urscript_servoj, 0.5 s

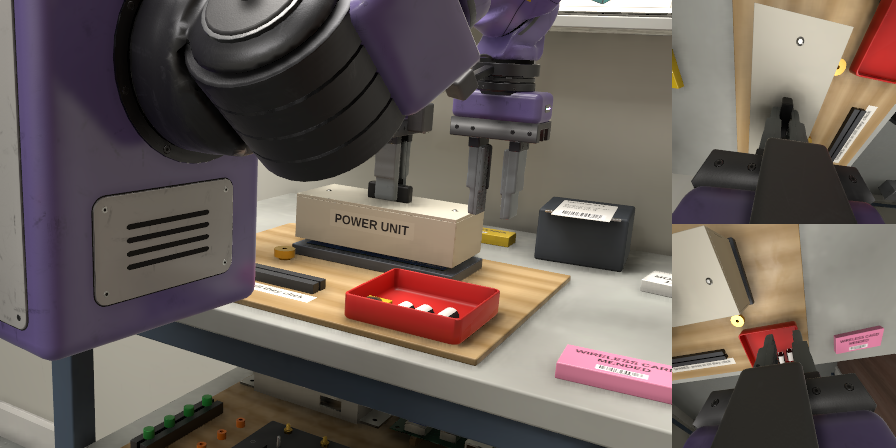R joints 138 27 39 100 -28 -77 59, 506 -162 124, 0 0 -100, 11 -99 0, 25. L joints 117 4 54 66 -25 -88 -10, 576 16 106, 0 0 -100, -99 -11 0, 13. Torso joints 680. Base. Camera -258 -519 288, 78 58 -23, 61 -79 5
servoj([2.4025, 0.4780, 0.6824, 1.7490, -0.4864, -1.3406, 1.0356]) # right
rq_move(186) # right
servoj([2.0353, 0.0631, 0.9368, 1.1479, -0.4287, -1.5348, -0.1775]) # left
rq_move(219) # left
set_torso([0.680])
set_base([0.000, 0.000, 0.0000])

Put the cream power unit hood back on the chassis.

servoj([2.4030, 0.4783, 0.6822, 1.7499, -0.4868, -1.3403, 1.0359]) # right
servoj([2.0258, 0.0602, 0.9305, 1.1482, -0.4382, -1.5187, -0.1829]) # left
rq_move(254) # left
set_base([0.000, 0.000, -0.0001])
